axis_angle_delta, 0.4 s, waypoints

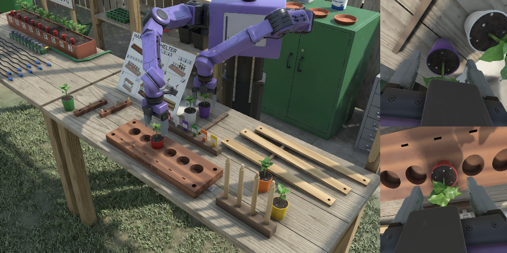R 649 -279 125, 0 0 -100, -50 -87 0, 78. L 350 -142 69, 0 0 -100, 0 -100 0, 78. Base. Camera 1817 107 1008, -79 -17 -58, -21 98 -1

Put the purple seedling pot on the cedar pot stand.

right position: 0.1 0.0 4.4; rotation: 0.24 0.97 -0.09 0.2
left position: 0.0 0.0 -0.3; rotation: -0.60 -0.73 0.33 0.1
base: 0.0 0.0 0.0
